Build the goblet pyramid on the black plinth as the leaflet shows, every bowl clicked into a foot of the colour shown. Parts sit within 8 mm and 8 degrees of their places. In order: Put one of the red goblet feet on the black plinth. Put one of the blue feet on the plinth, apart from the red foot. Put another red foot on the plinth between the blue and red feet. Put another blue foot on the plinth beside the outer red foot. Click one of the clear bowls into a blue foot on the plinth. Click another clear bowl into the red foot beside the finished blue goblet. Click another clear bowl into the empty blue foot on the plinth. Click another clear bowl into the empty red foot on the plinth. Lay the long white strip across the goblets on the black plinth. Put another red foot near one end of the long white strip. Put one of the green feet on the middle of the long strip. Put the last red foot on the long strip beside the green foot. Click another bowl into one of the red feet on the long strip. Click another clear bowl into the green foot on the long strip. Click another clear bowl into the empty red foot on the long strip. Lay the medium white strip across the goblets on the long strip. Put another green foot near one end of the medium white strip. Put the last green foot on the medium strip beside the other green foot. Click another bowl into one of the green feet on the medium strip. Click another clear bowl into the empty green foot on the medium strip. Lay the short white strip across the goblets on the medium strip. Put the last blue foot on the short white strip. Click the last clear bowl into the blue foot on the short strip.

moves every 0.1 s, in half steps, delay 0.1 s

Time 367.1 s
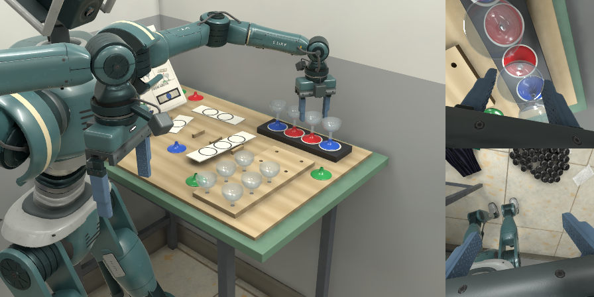C529 R461616427500600500465500406110e392561397 L566677620500600500598500520065e492608626

hold
hold
L500484500
L496470502500502500506
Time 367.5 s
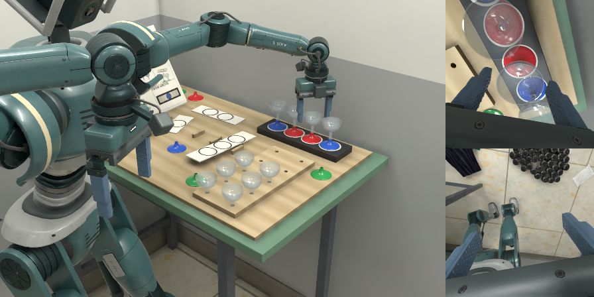C529 R461616427500600500465500406110e392561397 L566677620500600500598500520074e492608626

L479460503500512500500
L459460507500524500500
L435474512500530500500
L420490515500534500500
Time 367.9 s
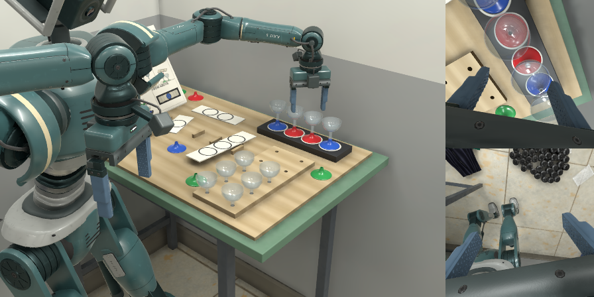C529 R461616427500600500465500406110e392561397 L560669622500600500600500508080e487606630

L414500516500536500500
L412504517498536501500
L412508517499536503500e418514527
L414514516501536502500e419518522
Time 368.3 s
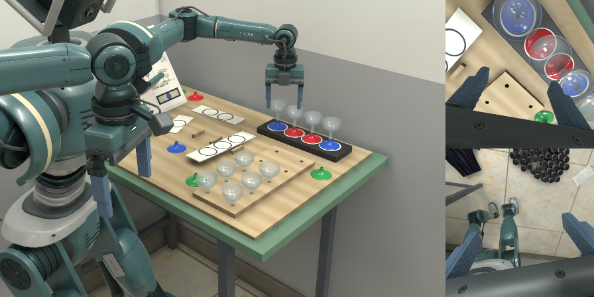C529 R461616427500600500465500406110e392561397 L541669625500600500598500482080e469608639

L418522514500536500500e421520517
L418530514498536501500
L422538514498536501500
L425544515500536500500
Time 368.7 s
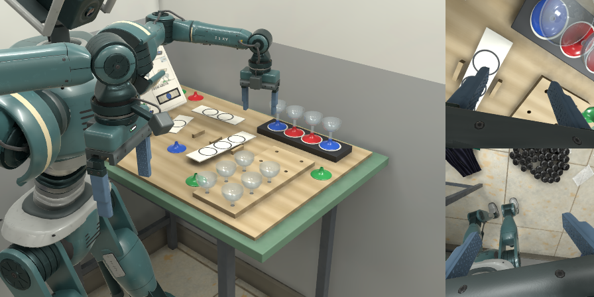C529 R461616427500600500465500406110e392561397 L523674628500600500590500456080e452611643

L433548513500536500500
L441550511501532502500e448502499
L465546506501522502500e477508498
L487536502500512500500e497504499
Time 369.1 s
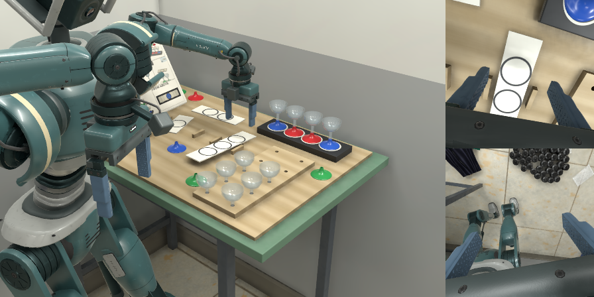C529 R461616427500600500465500406110e392561397 L510684631500600500576500435080e438611644

L498520501
hold
hold
hold
L504514498500498500490
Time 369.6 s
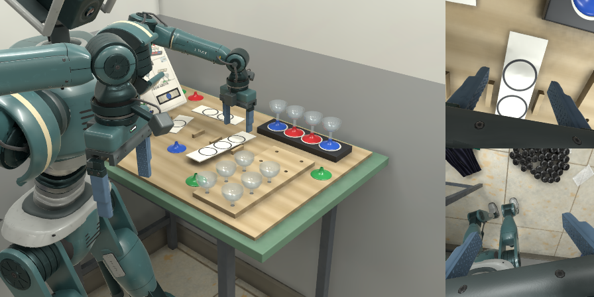C529 R461616427500600500465500406110e392561397 L509688631500600500574500433080e438612644

L505528497
L502540499
L500546500
L500536500
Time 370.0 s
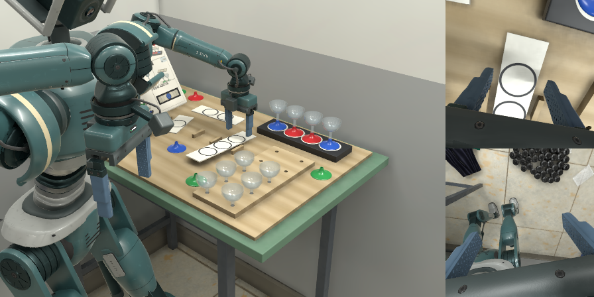C529 R461616427500600500465500406110e392561397 L510693631500600500575500433070e440612644

L502522499
L499510498
L500504500
hold
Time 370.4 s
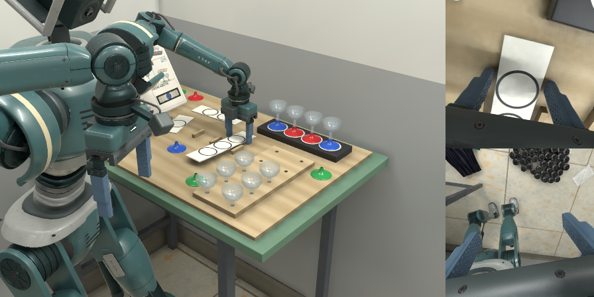C529 R461616427500600500465500406110e392561397 L510698631500600500575500433070e443611644

hold
L500500500500500500476
hold
hold
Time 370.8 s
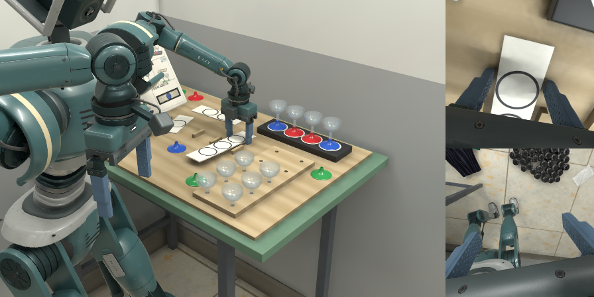C529 R461616427500600500465500406110e392561397 L510699631500600500575500433064e443611644

hold
hold
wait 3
L500486500e493508499
L500466500500496500500
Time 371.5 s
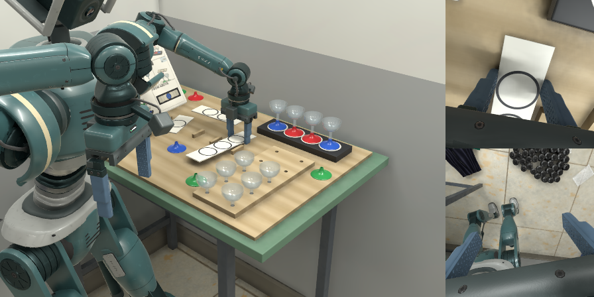C529 R461616427500600500465500406110e392561397 L510699631500600500575500433057e443611644

L503442501500476500500
L508428503500454500500
L521422505502438499500e496502500
L533424508502432499500e513508500
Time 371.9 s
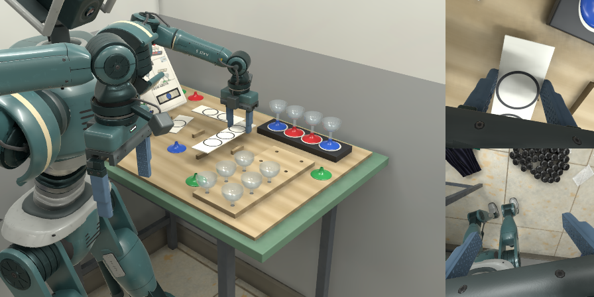C529 R461616427500600500465500406110e392561397 L511688631501600501585500448057e439612644

L546428511502432499500e536504500
L552432515503432501500e549494500
L559440515504430500500e557492498
L564448517504430500500e569492495
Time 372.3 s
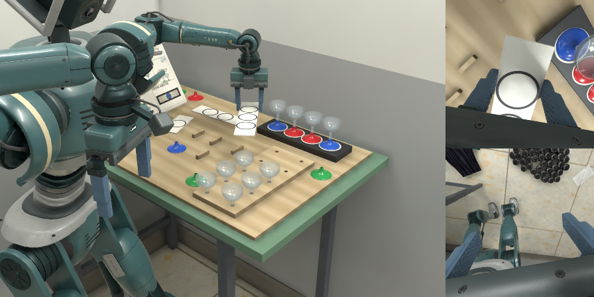C529 R461616427500600500465500406110e392561397 L519672633500600503600500496057e445612644

L574464519503430501500
L579480519503430501500
L579496519504434500500
L571508518504438500500
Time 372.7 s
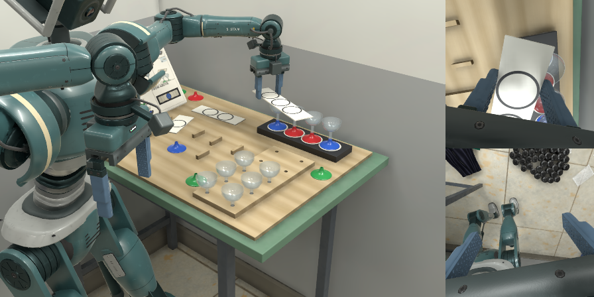C529 R461616427500600500465500406110e392561397 L535664637497600505589500547057e461609642

L544520512502456499500
L518526505502476499500
L502520504
hold
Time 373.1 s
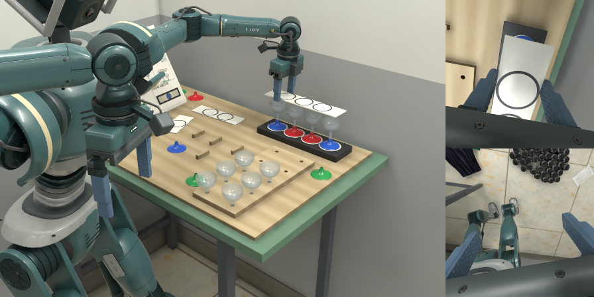C529 R461616427500600500465500406110e392561397 L545667640495600506568499573057e472608638

hold
hold
L502512499
L503522496
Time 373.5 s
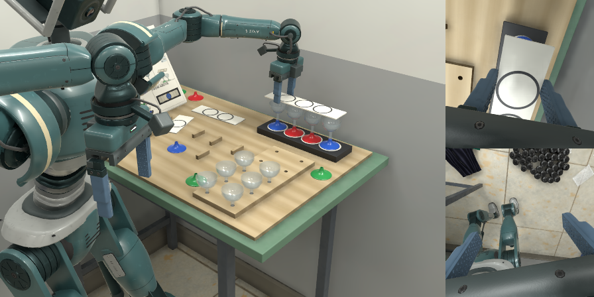C529 R461616427500600500465500406110e392561397 L545668640495600506568499573057e472608638

L501524497
L502518499
L500512500
L500508500500498500519
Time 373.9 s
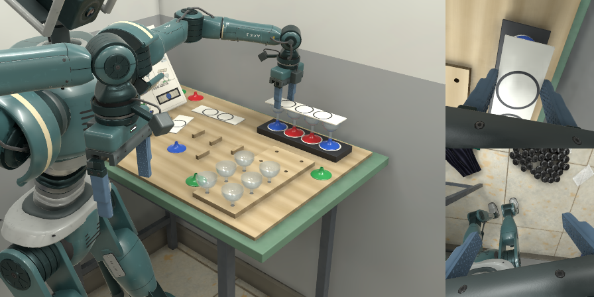C529 R461616427500600500465500406110e392561397 L545673640495600506568499573057e473608638

hold
hold
hold
hold
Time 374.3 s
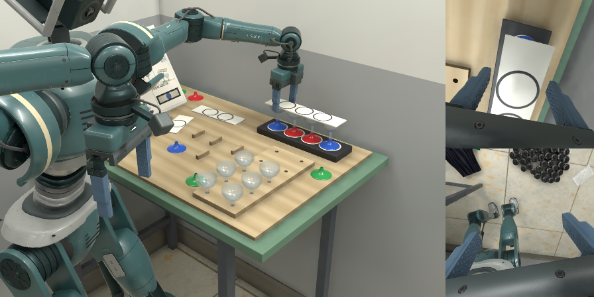C529 R461616427500600500465500406110e392561397 L545674640495600506567499574076e473608638

hold
L500486500
L496472504500500500460
L478466524500500500460
L458472545502500504460
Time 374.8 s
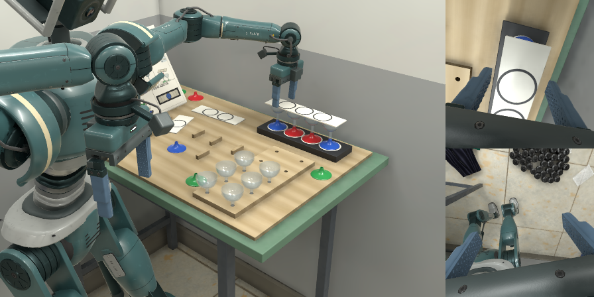C529 R461616427500600500465500406110e392561397 L544670640495600506567499574069e473608638

L442484564503500505500
Re502500499 L434498573503500505500e444512517
L427506578504500504500
L427508578504500504500
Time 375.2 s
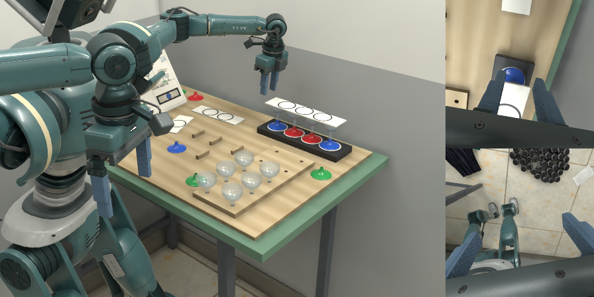C529 R461616427500600500465500406110e392561397 L532667654492599508567500574033e463609641

L431508577504500504500
L436506570502500504500
L451504553502498504500
L468502534e483506502
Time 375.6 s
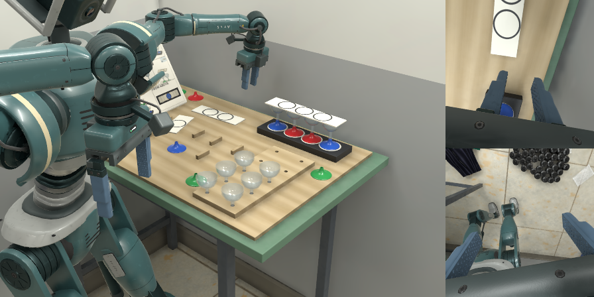C529 R461616427500600500465500406110e392561397 L517668670489599510567500574033e452610643

L486500516
hold
hold
hold
B496501500
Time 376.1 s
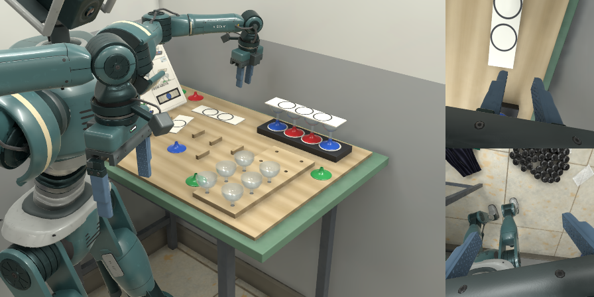C529 R461616427500600500465500406110e392561397 L514668673489599510567500574033e449611644

B486506499
B472512498
B458517498
L496502504500500500500 B450520498
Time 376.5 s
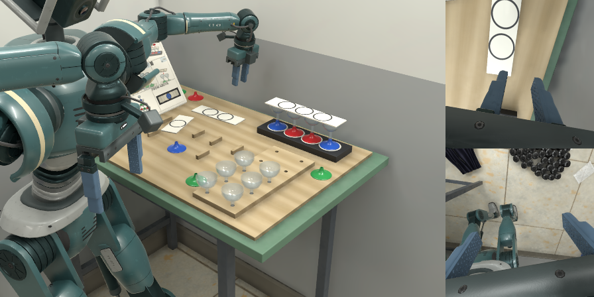C529 R455616432500600500464500407110e387561402 L509668678488599511567500574033e445611648

B447521497
B451520497
L502500499 B459517497
B471512498
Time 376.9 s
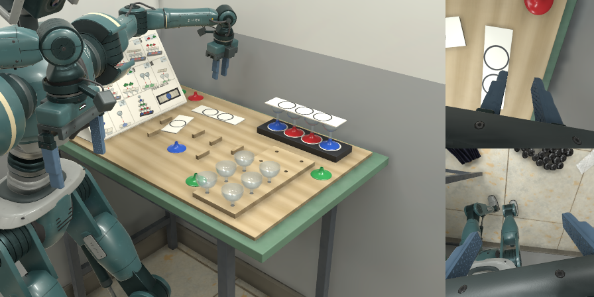C529 R436616448500600500464500407110e369561418 L493669694489599511568500574033e429611663

B485506499
hold
hold
hold
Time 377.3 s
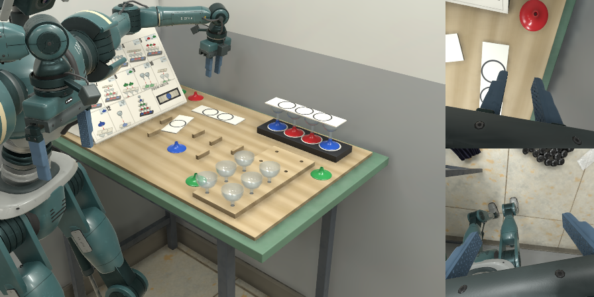C529 R432616452500600500463500407110e362561424 L489668698489599511568500573033e423611669

hold
hold
hold
hold
L488508513
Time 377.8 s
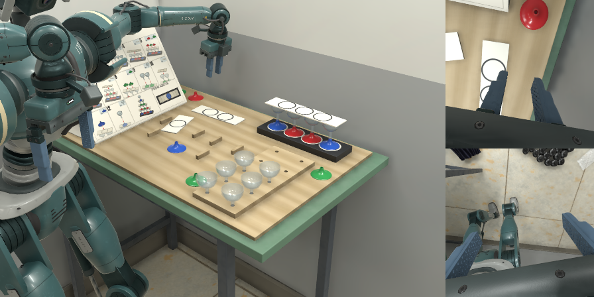C529 R432616452500600500463500407110e363561424 L489668698488599511568500573033e424611669

L474520529501500502500
L454536551502500504500
L440548567504500503500
L432554573504500503500e479510502
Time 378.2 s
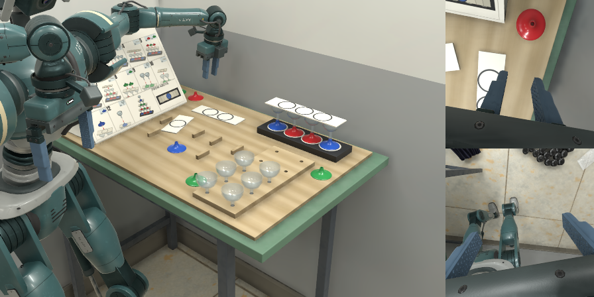C529 R432616452500600500463500407110e363561424 L484673704487598512568500573033e421611669

L438554568504500503500e487514500
L459550543e498512501
L482544518501500502500e509508500
L497526504
